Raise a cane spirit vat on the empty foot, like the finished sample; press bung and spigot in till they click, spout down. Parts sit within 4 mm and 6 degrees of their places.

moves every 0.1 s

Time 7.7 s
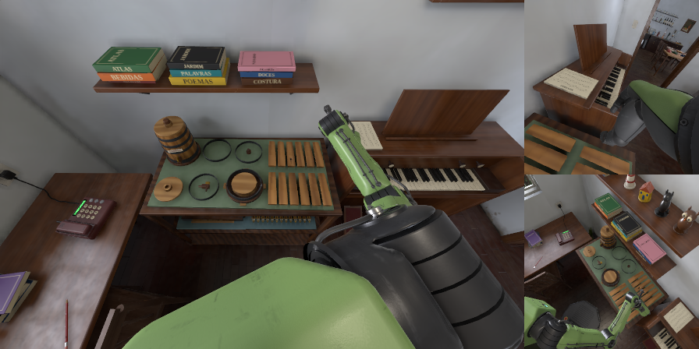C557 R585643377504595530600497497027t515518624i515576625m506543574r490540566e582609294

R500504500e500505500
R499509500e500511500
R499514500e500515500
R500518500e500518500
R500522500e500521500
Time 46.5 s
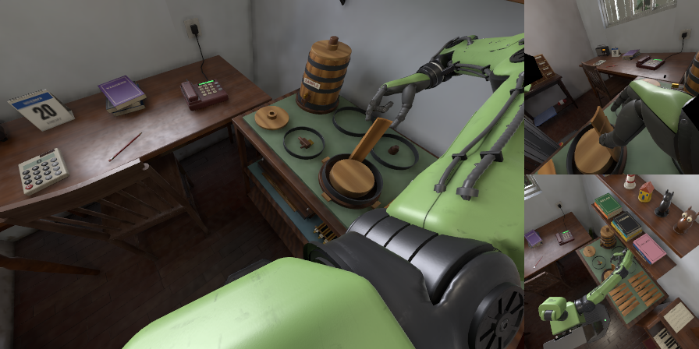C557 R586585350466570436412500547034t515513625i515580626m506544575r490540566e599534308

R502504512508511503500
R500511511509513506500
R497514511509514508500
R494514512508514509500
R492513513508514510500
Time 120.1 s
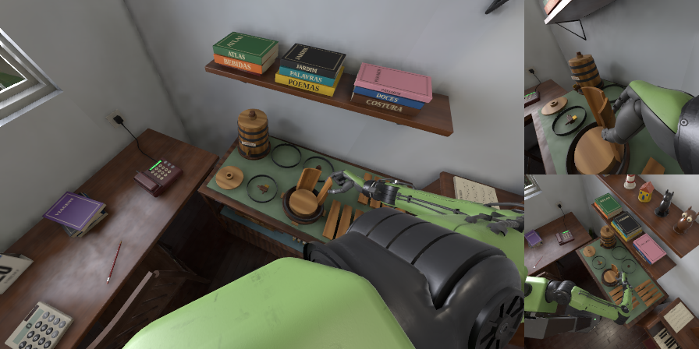C557 R571664340430571500497497600020t515523624i515571625m506545563r490543556e615580266

R500499500
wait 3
Rt500509498i501491498
Rt499500500i500499500
Rt500498500i500502500
Rt500497500i500503500
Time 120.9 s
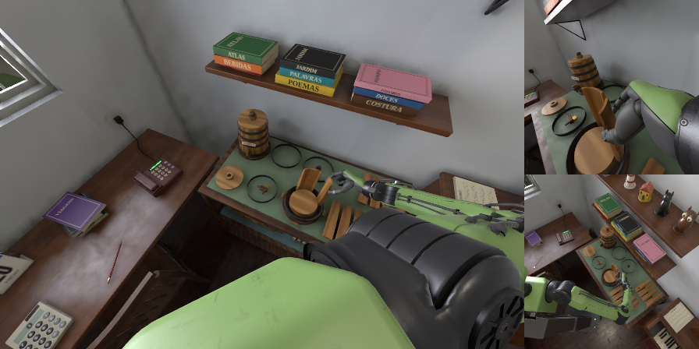C557 R571664340430571501498497600023t514521624i514573625m506545563r490543556e615581266

Rt500497500i500504500
Rt500493500i500507500m500499503r500499502
Rm500499507r500499505
Rt501495500m500498507r500499505
Rm500499507r500499506
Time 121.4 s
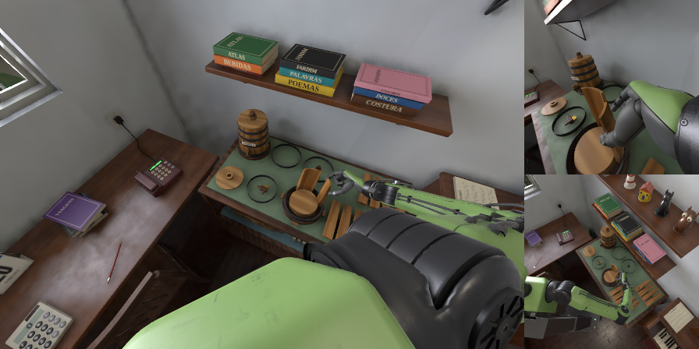C557 R571664340430571501498497600033t515514624i514580625m506543569r490542561e615581266

Rm500500505r500499505
Ri501500500r500499504
Rm500501502
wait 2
R503500500499499500500
R510499501
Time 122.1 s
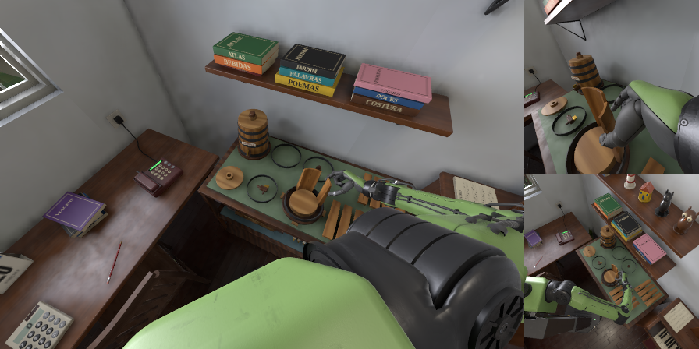C557 R572664340430571500497498600034t515513624i515580625m506544574r490541566e615580266

R513494502499497501500
R512485502498494504500
R508479502497493506500
R503476502496492506500
R500479501496493505500
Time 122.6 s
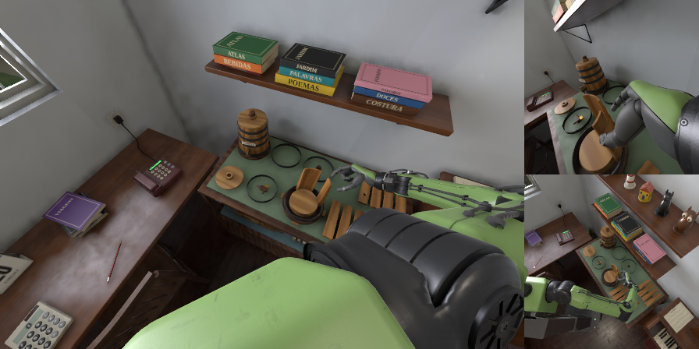C557 R577655341425566489486502599034t515513624i515580625m506544574r490541566e616573273

R498484500497495504500
R498490500498497502500
R499495499499498501500
hold
hold
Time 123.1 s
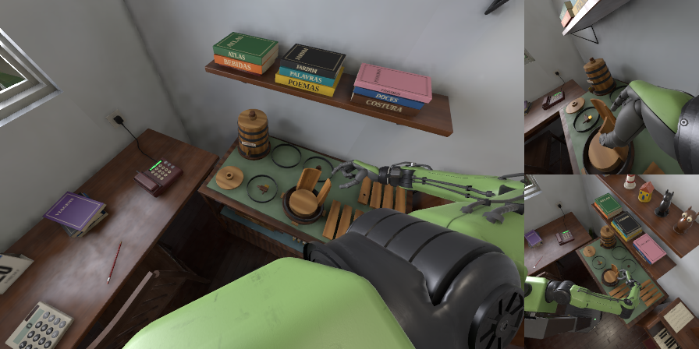C557 R576651340424562482481504598034t515513624i515580625m506544574r490541566e616570275

hold
Rt500499500i500502500m500500501
Rt500494501i501508501m499500512
Rt500485501i504517501m498509532
Rt500478499i506518500m499537547
Rt500480498i506517498m501560538
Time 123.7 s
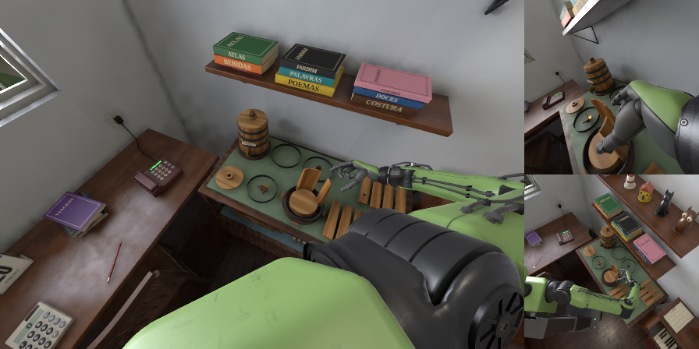C557 R576651341424562482481504598069t515496625i520598626m504562616r490541566e616570275

Ri505510498m502547520
Rm502528503
Rm500512500
Rm500507499
hold
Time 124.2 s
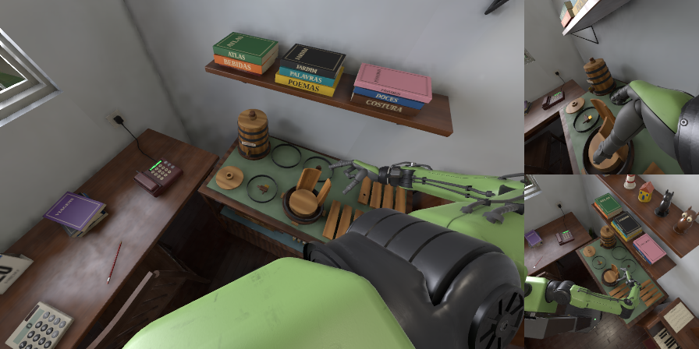C557 R576651341424562482481504598096t515488623i524606624m506606625r490541566e616570275

R500501502500501500500t500511501i500493501m500493499
R500504506501504498500t500517501i500488501m500488500
R500508510501507496500i500488500m500487500
R500511514501510495500t500513500i500489500m500487500
R501513517502513494500t500514500i500488500m500488500
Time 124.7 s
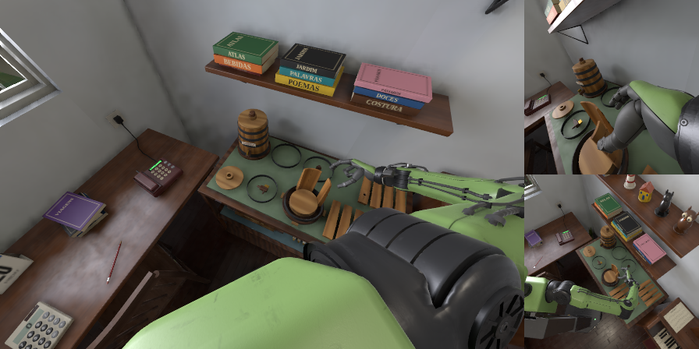C557 R577654346426567493493503600069t515506624i524590625m506590625r490541566e616572274

R500513519502515493500t500515500i500487500m500488500
R500512519501517492500t500513500i500488500m500488500
R498511518501518493500t500510500i500488500m500488500
R496509517501518494500t500508500i500488500m500488500
R495506515500518494500t500500499i500499500m500499500
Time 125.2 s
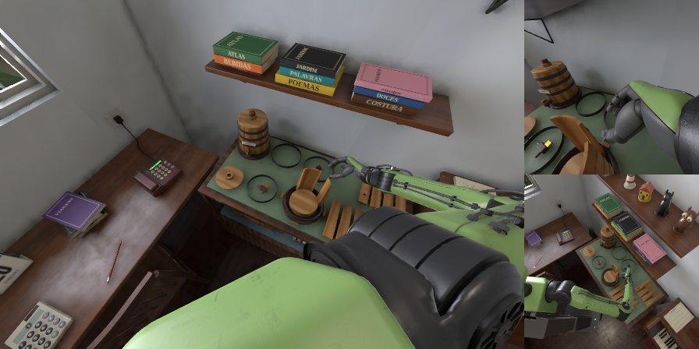C557 R576661357437576516526501597032t515524624i524571625m506571625r490541566e615578271

R495504513500519495500t500498500i500499500m500499500
R496503511500519495500t500499500i500499500m500499500
R497502507499518495500t501507499i500493499m500494499r500500499
R498500504499518496500t500500501i500498500m500499500r500500501
R499498503498518496500t500501500i500499500m500499500
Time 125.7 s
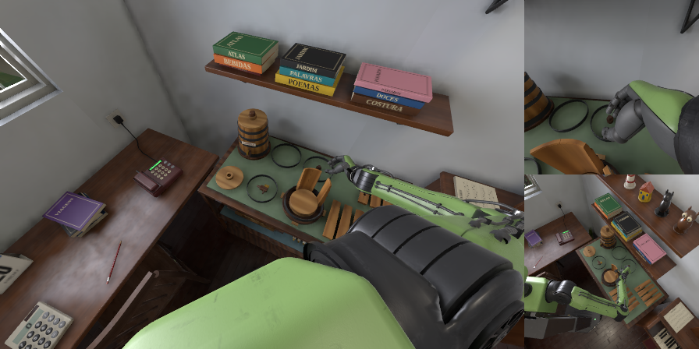C557 R575662362452581534557499582029t515525624i524568625m506569625r490540566e612586268

R501498500498518496500t500506499i500497499m500497499r500500499
R502497498497518496500t500501500i500499500m500500501r501500500
R502496495497519496500t500506499i500497500m500498500r500500499
R502494493497518496500t500498501i500502501m500501501r500500501
R502492491496518496500i500501500m500499500
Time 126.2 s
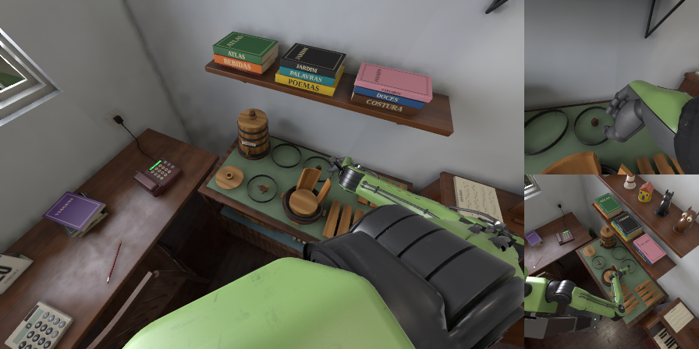C557 R577659360472586543582498557025t515528624i524567625m506568625r490540566e609593267

R501491488496518496500
R499490486496518497500
R495488483495518498500
R490485479495518499500
R487483476495517500500
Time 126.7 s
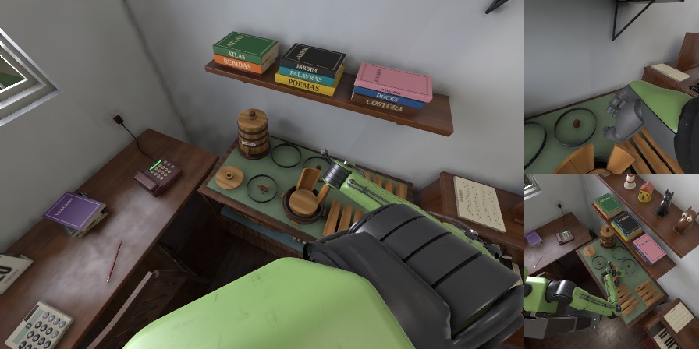C557 R575653350490590542596498526027t515526624i524568625m506568625r490541566e602602266

R486485474494516501500
R487488474494513501500
R490490479495509501500
R493493485496506500500
R497498493498503500500
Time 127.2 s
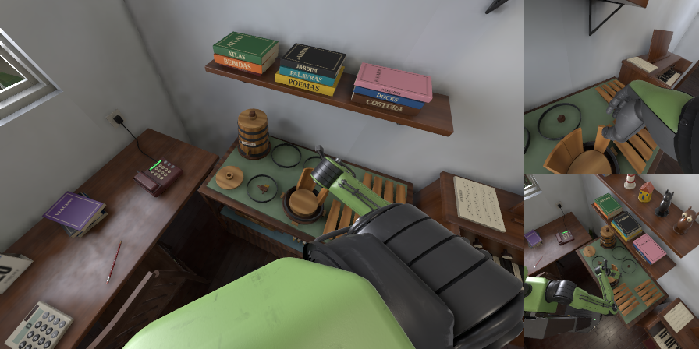C557 R570647339497593536600501508027t515526624i524568625m506568625r490541566e595610266

hold
hold
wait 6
R499502500
R499504500
R499503500500500500500e499504501
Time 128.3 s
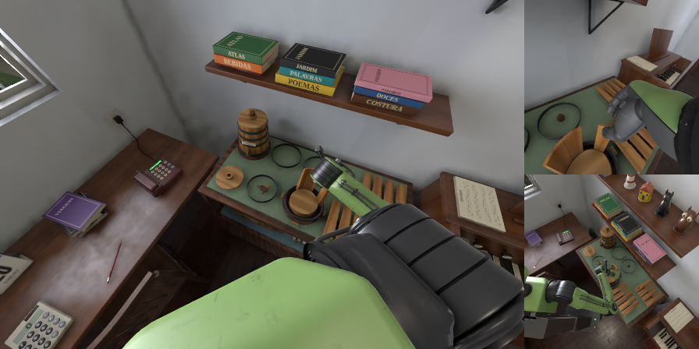C557 R569648339496593536600501508027t515526624i524568625m506568625r490541566e595610265

Re499503501
R500499500
hold
hold
hold
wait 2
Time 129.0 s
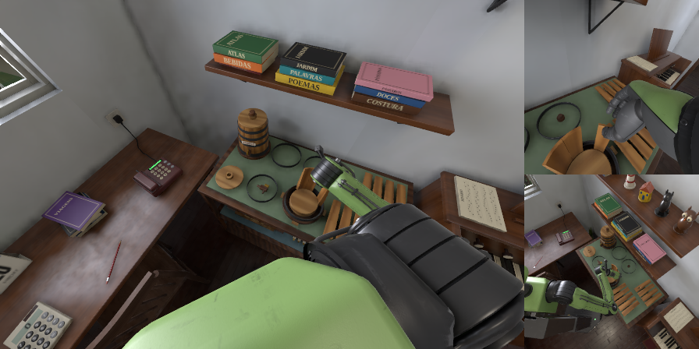C557 R569648339496593536600501508027t515526624i524568625m506568625r490541566e595610266

R500505500501500501500
R500510500501500502500
R500514500500501503500
R500516500500501503500
R500515500499500502500
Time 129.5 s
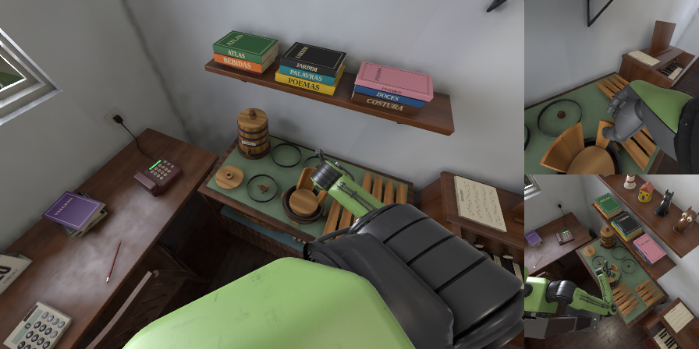C557 R569653339493593536600505507027t515526624i524568625m506568625r490541566e594611263

R500512500498499501500
R500509501498499500500
R500506501498500500500
R499503500
hold
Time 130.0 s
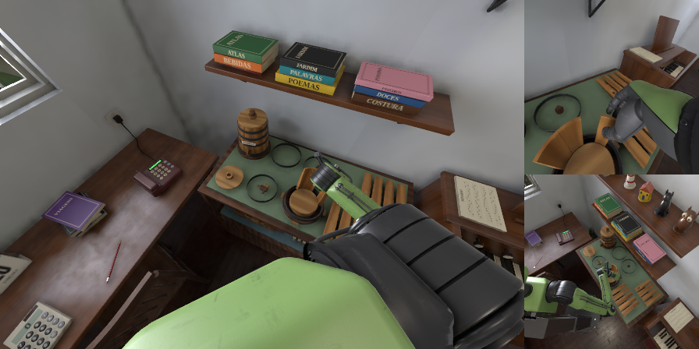C557 R569658339492594533600506507027t515526624i524568625m506568625r490541566e592613263

hold
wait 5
Rt500505500i500496500m500495500
hold
Rm500495500
Rt500504500i500496500m500495500
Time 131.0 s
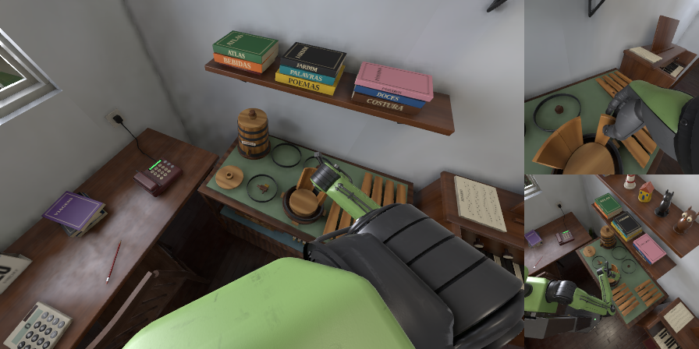C557 R569658339492594533600506507018t515531624i524564625m506563625r490541566e593613263

Rt499504500i500496500m500495500
Rt499504500i500496500m500495500
Rt500504500i500496500m500495500
Rt500505500i500496500m500495500
Rt500505500i500496500m500495500
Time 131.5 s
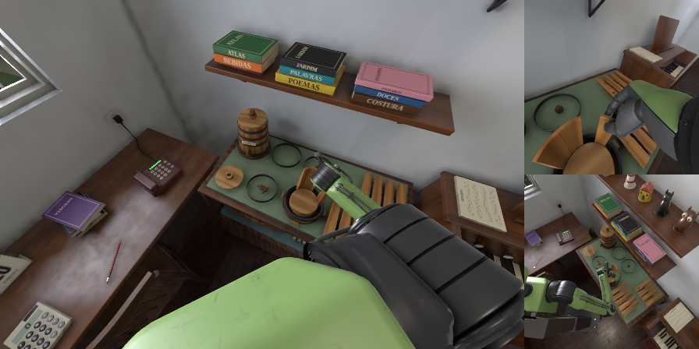C557 R569658339492594533600506507007t515536625i524558625m506556626r490541566e593613263

Rt500500499i500496500m500500499
R500500500t500499499i500496500
R501500500i500495500
Rt501511497i499497499m500494498
Rt503529489i497491495m499487494r500500497
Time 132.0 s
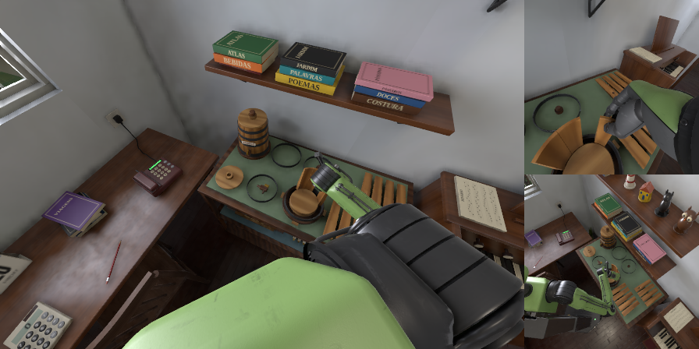C557 R570658339492594533600506507005t515535624i524554626m506556625r490541566e593613262

Rt506542478i496484491m498481490
Rt506542476i496481490m498479488r500500497
Rr500500497
Rm497478487
R499500500r500500497
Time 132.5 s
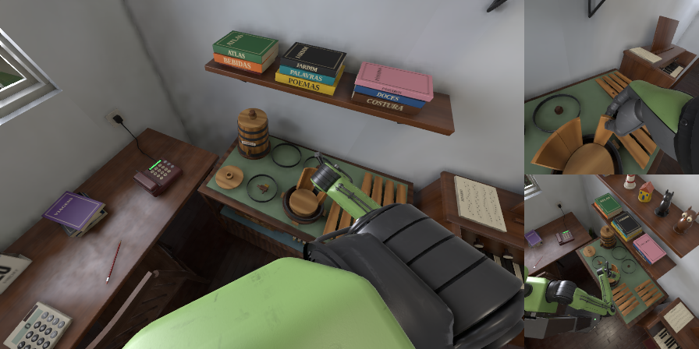C557 R570658339492594533600505507001t515539624i523555625m506555625r490541561e593613263

Ri496480490r500500497
hold
Rr500501497
hold
hold
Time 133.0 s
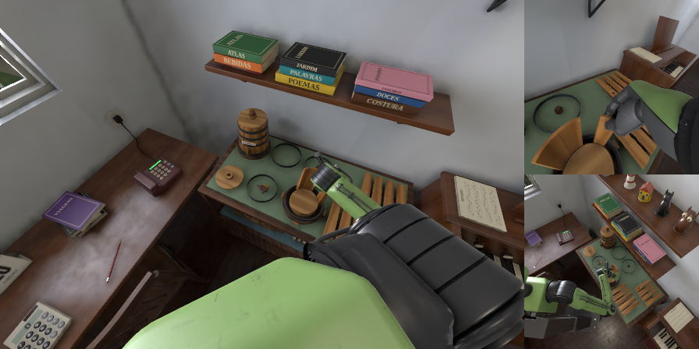C557 R570658339492594533600506507001t515539624i525554625m507555625r490541557e593613262

Ri495482491r500501499
hold
hold
R498494499
R497488498500500499500i498480490r500501499
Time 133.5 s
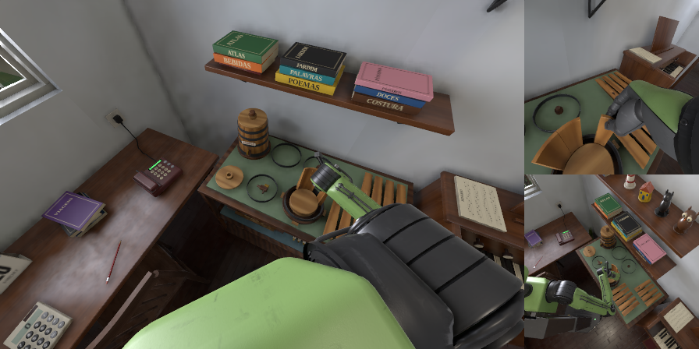C557 R570657339493594533600505507001t515539624i521555625m507555625r490542556e593613263

R495480498501500498500
R495476499502500498500
R499479506503497497500
R503485514504492497500
R507488522506488496500
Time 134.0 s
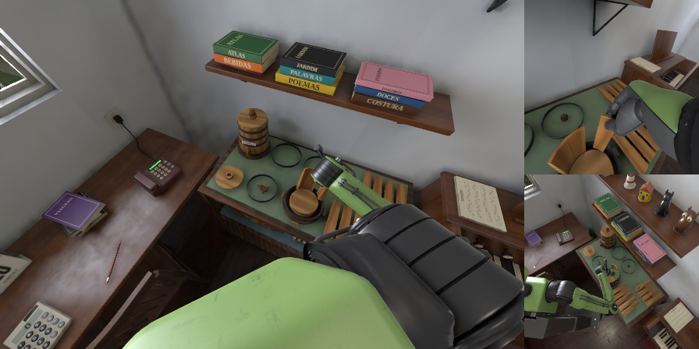C557 R569646342495593537599500513001t515539624i522555625m507554625r490543555e596609266

R509490526507485495500
R507491527507483495500
R504490526506483496500
R502489524506482495500t505540477m498479487
R500489523505482495500
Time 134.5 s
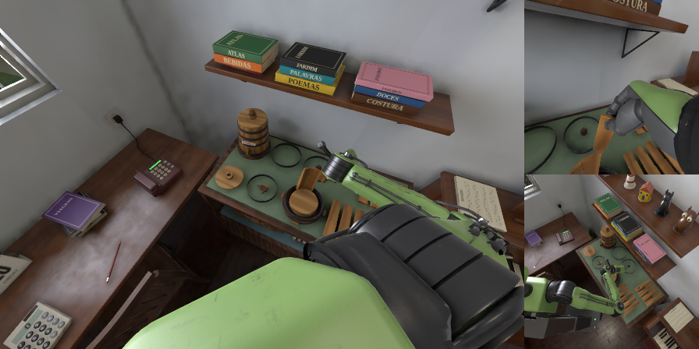C557 R572641357490588546590488543001t515539624i522555625m506554625r490543555e606595271

R498490521504482496500
R496490520504482496500
R494490518503482496500
R492491516502482496500
R491491514502482496500
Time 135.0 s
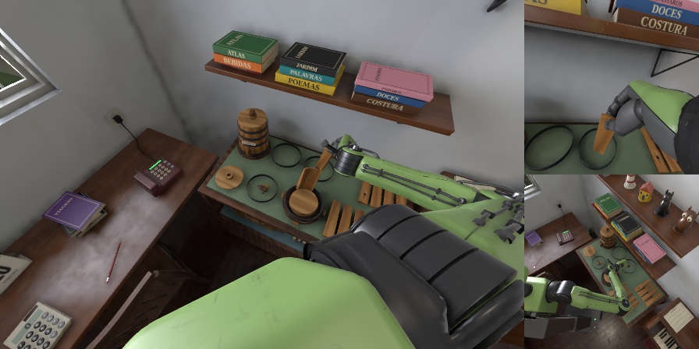C557 R569636367481587546569478569001t515539624i522555625m506554625r490543555e612581277

R490491512501482497500
R488492510501482497500t504539477m499479486
R486493509500482496500
R486493507499481496500
R485494505499481497500
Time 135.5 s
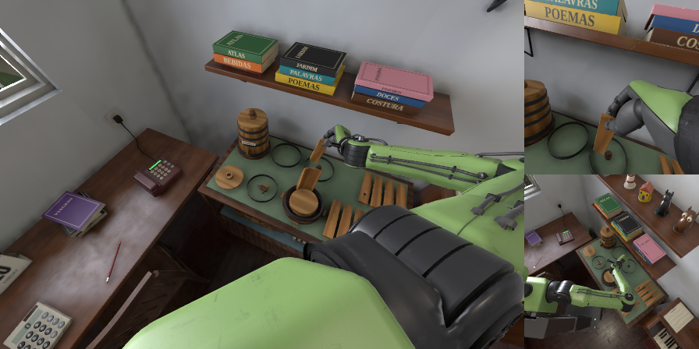C557 R563632372473588538539474588001t515539624i522555625m506554625r490543555e614564285

R484495503498482497500
R484496501498482497500
R484497499497482497500
R484497498497482497500
R484497496497482497500
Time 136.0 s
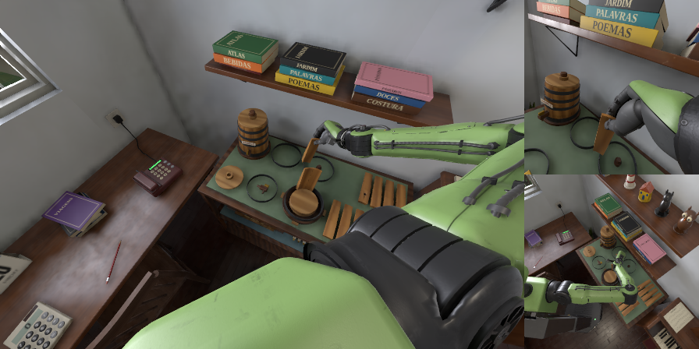C557 R554630372467591523504477597001t515539624i522555625m506554625r490543555e612552293

R483498494496482498500
R484498492495482497500t503539478i498480490
R485498491495482497500
R485499490494482498500
R486499488494482498500
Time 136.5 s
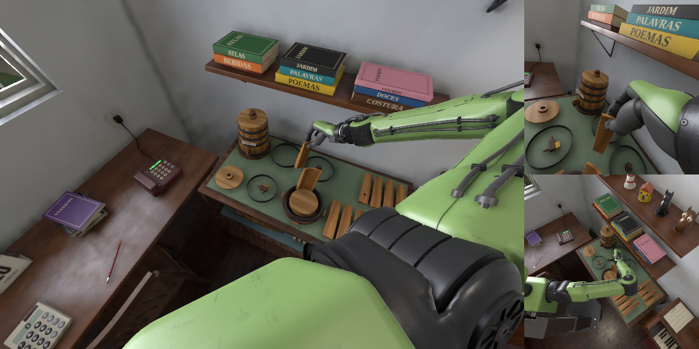C557 R545630367467594503470486594001t515539624i521555625m506554625r490543555e606540301

R486499487494483497500
R487498486493483497500
R488498486493484498500
R491499487494486498500
R494499490495489499500
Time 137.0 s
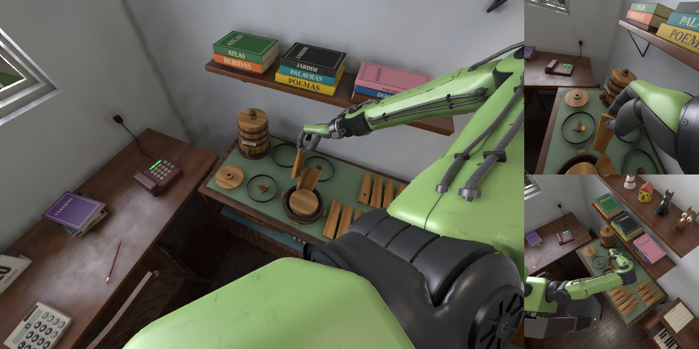C557 R539629359474595482442499581001t515539624i521555625m506554625r490543555e598532309

R495499493496493499500
R497499496t502538478m499478486
R499499498500499500500
R500499499
hold
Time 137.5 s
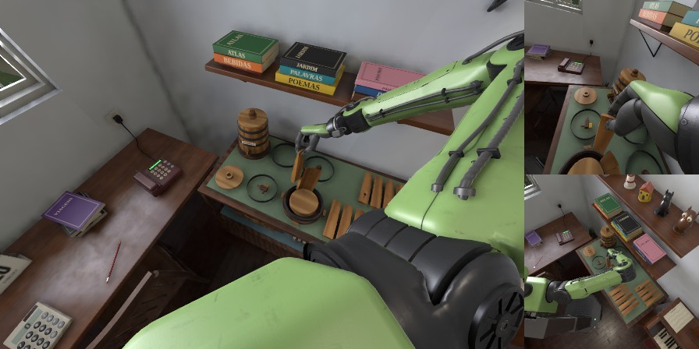C557 R538629356476594477436502577001t514539624i521555625m506554625r490543555e596530311

hold
hold
R500503500e499503501
R500511500e499510501
R500519500e499518501
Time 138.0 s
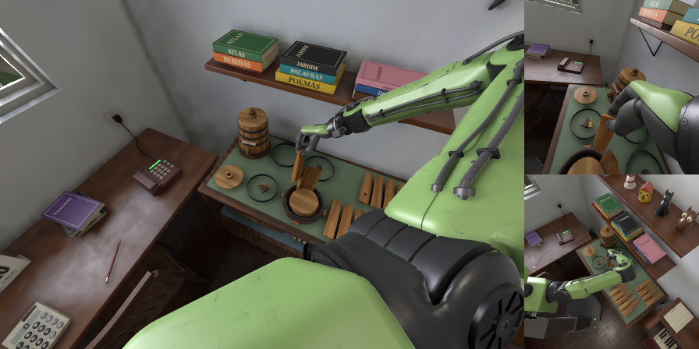C557 R538629356476594477436502577001t514539624i521555625m506554625r490543555e596530311

R499524500e499522501
R499526501e499522501
R499523501e499521501
R499518501e499520500
R499509501e500512500
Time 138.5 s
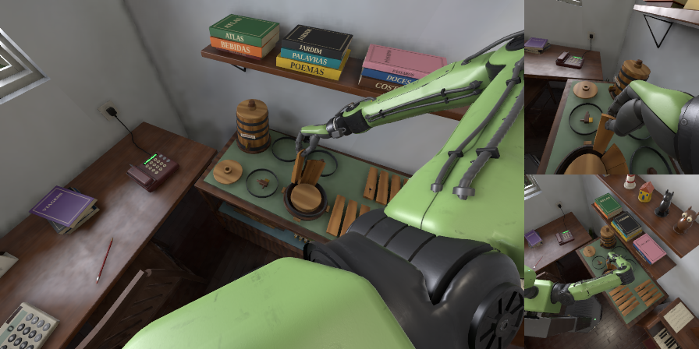C557 R538629356476594477437502577001t514539624i521555625m506554625r490543555e596530311

R499502500
hold
Rt501538479m499477485
hold
hold
hold
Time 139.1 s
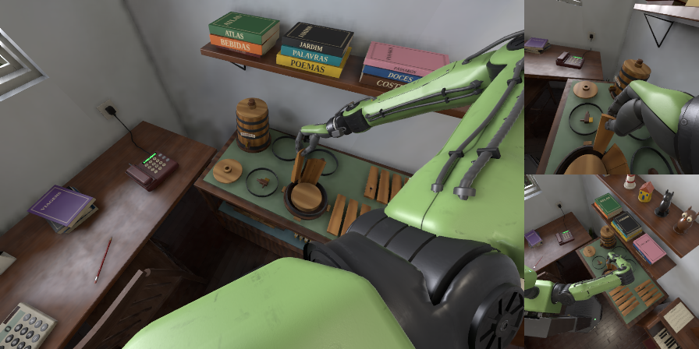C557 R538629356476594477437502577001t514539624i521555625m505554625r490543555e596530311

hold
hold
R502502498501501501500
R504505497502501502500
R507507495502502503500
R507508495502503503500
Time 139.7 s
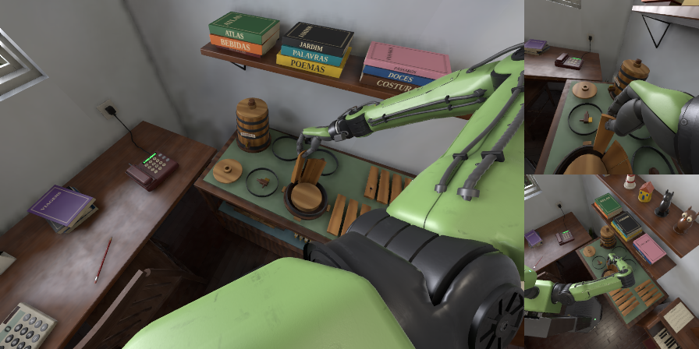C557 R539631355473594480438499578001t514539624i521555625m505554625r490543555e600534308

R505507497502504502500
R503505499501504501500
R502503500500502500500
R501502500499501499500
hold
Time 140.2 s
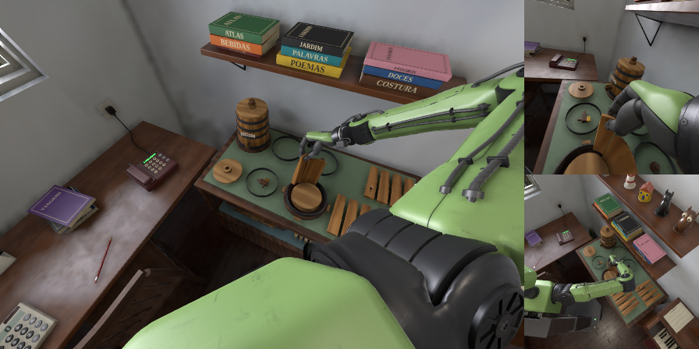C557 R541633355470594482442497581001t514539624i521555625m505554625r490543555e603538305

hold
hold
hold
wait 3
R499499500501500501500
Rt500537479i498481491m499477484
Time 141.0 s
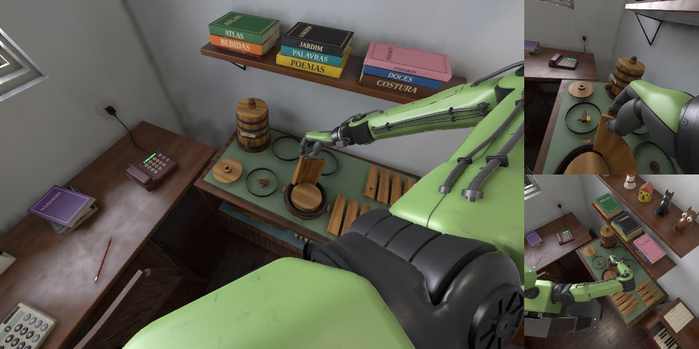C557 R541633355470594483442496582001t514539624i521555625m505554625r490543555e603538305

hold
hold
Ri496488494
R500501500t503538479i496491496m499475483
hold
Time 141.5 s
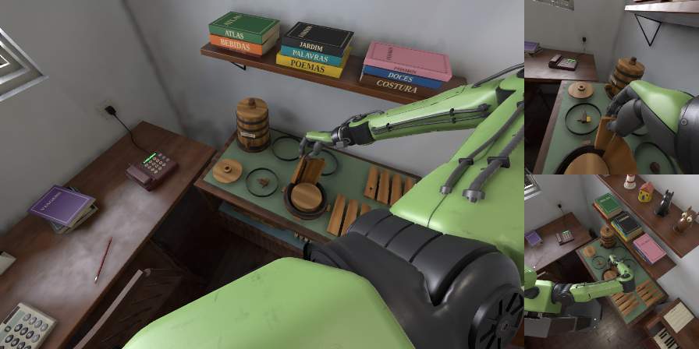C557 R541633355470594483442496582000t511538624i523552624m506555625r490543555e603538305

R500502499t505538480i497488494
R499502500
R499503500
R500503500
R500504500i497486493e500503500
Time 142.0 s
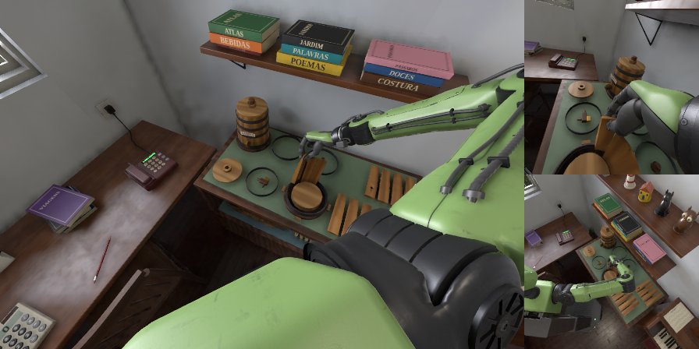C557 R541633354470594483442496582001t511538624i523553624m505555625r490543555e603538305

R500504500e500504500
R499504500e500504500
R499505500t506538479i498485492m499475482e500505500
R500500501e500500500
Ri499483492
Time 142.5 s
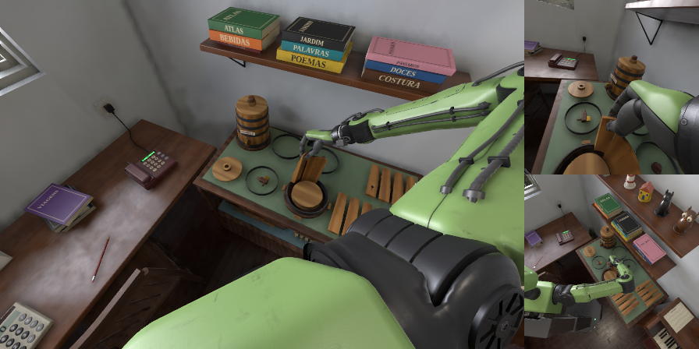C557 R541632356470594483442496581001t511538624i517554624m505554624r490543555e603537306

Rt507538479i501479489
Ri500481490
Ri497488495
Ri497490496
R499500500
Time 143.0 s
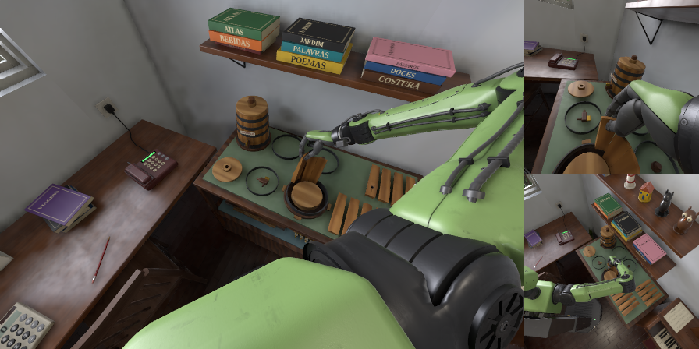C557 R541633355470594483442496582001t512538624i523553624m506554624r490543555e603538305

R500498500499499501500i497487494
R500497500498498502500
R501495500498497503500
R500493500498496503500t508539479i498485493
R500492501498497503500
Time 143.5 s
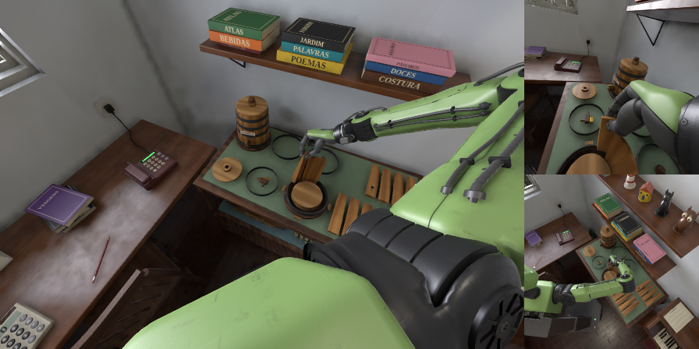C557 R541631355467592479439496579001t512538624i521553624m506554624r490543555e603537305

R499491503498498502500
R497490506500500501500
R494492507501502499500
R494495505502502498500
R496498504502502498500
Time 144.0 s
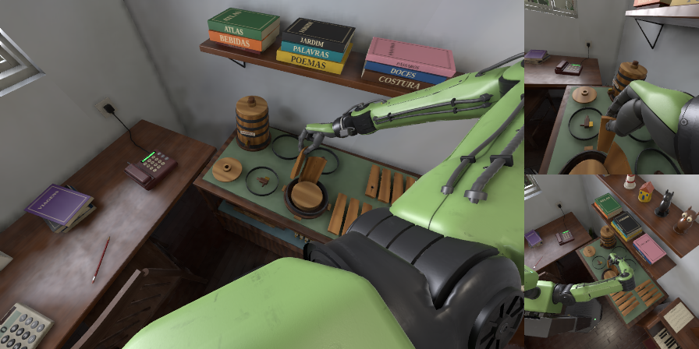C557 R539627357466592479439496579001t512538624i522553624m506554624r490543555e601535306

R498499503502502498500
hold
hold
hold
hold
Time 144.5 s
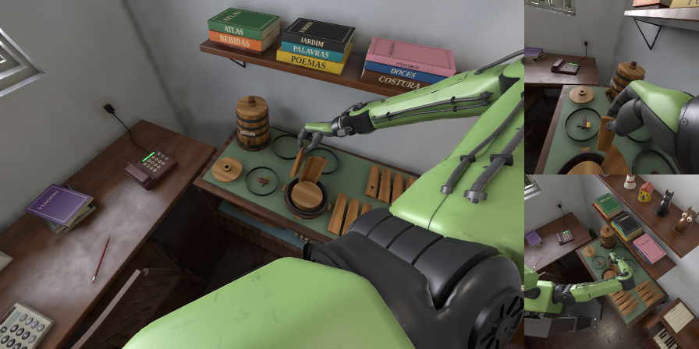C557 R539627358467593481440495580001t512538624i522553624m506554624r490543555e601534307

R499499500
Rt509539479
hold
hold
R500501499499501500500
R499502498498501499500
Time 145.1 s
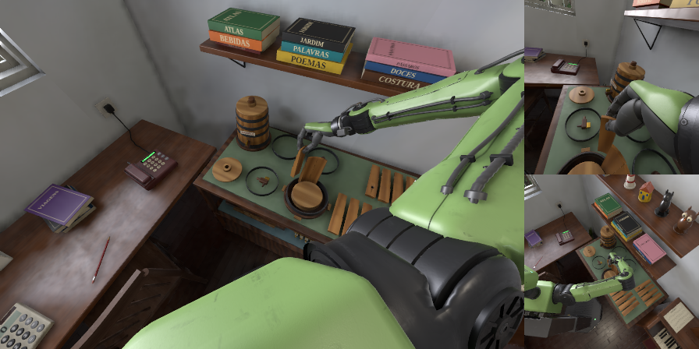C557 R539627358467592481441496581001t513538624i522553625m506554624r490543555e601534307

R498503498496502498500
R498504498495503498500
R499504498496503499500
R500505498497503499500
R502505498498503499500
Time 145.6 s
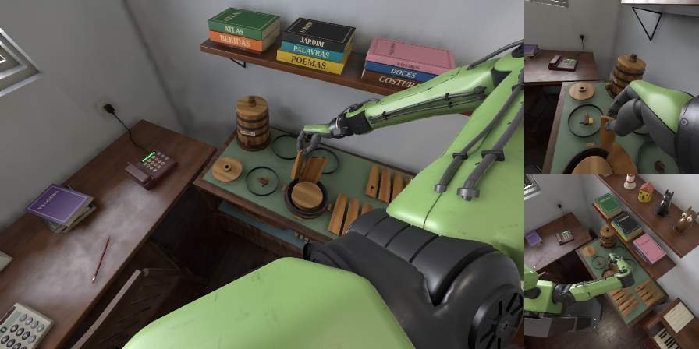C557 R538629357469592476445503583001t514538624i522553625m506553623r490543555e598532309

R502504499499503499500
R501502501t507540478m499478485
R501501501500501500500
hold
hold
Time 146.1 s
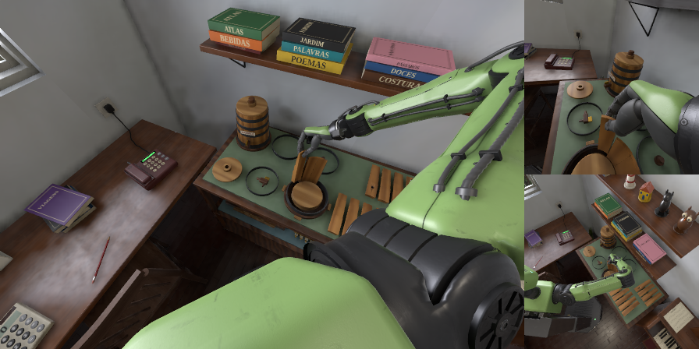C557 R539630357468592476448505585001t514538624i522554625m505553623r490543555e598533309

hold
hold
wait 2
R499500499499500500500
hold
hold
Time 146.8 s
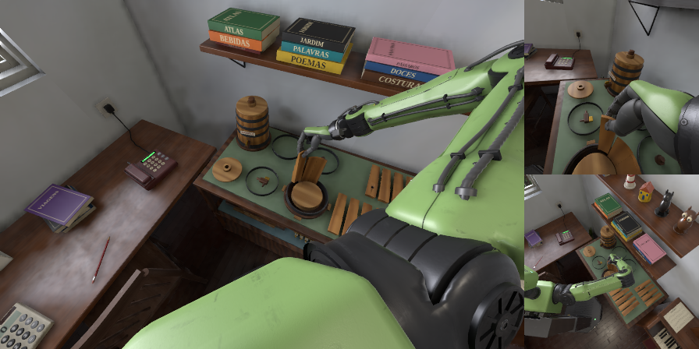C557 R539630356468591475448505585001t514538624i522554625m505553623r490543555e598533309

hold
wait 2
R500501500
R500502500
R500503500
R499503500
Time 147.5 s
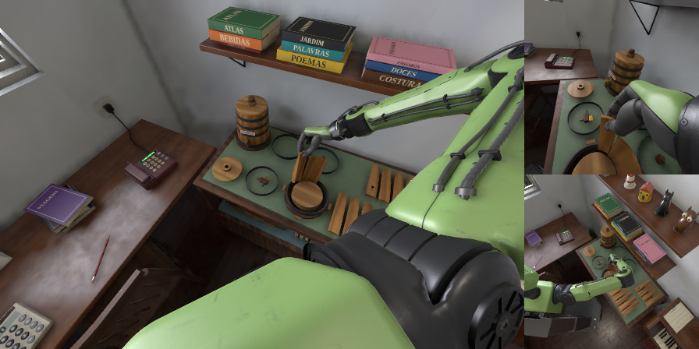C557 R539630356468591475448505585001t514538624i522554625m505553623r490543555e598532309

R499503500
R500503500
R500504500e498503501
R500505500e498504501
R500505500e498504501
